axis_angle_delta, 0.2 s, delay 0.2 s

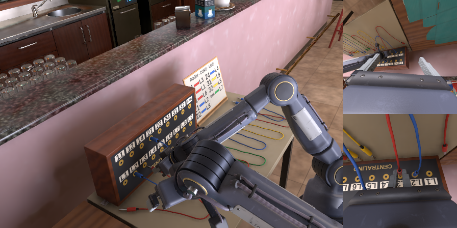R 591 74 84, 73 2 -68, -2 100 0, 12. L 312 332 326, 53 -28 -80, 47 88 0, 110. Base. Camera 3 719 832, 53 -68 -51, -81 -57 -8

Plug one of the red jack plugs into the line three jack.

right position: 0.9 0.2 0.0; rotation: 0.15 -0.22 0.96 1.6; gripper: 0.0
left position: 0.0 0.0 0.0
base: 0.0 0.0 0.0
